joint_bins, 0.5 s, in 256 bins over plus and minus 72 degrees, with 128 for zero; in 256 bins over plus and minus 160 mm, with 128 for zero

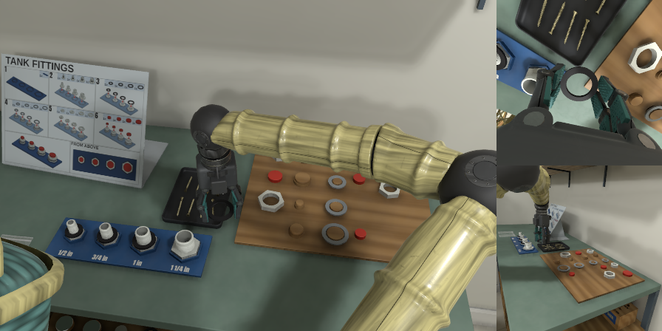R joints 120 38 67 113 -71 -78 53, 660 -90 90, 1 -1 -100, 27 -96 1, 59. Torso joints 510. Base. Camera -39 -262 869, 73 11 -67, 14 -99 -1

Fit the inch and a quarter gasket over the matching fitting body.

132 120 128 139 131 135 168 133 128 128 128 128
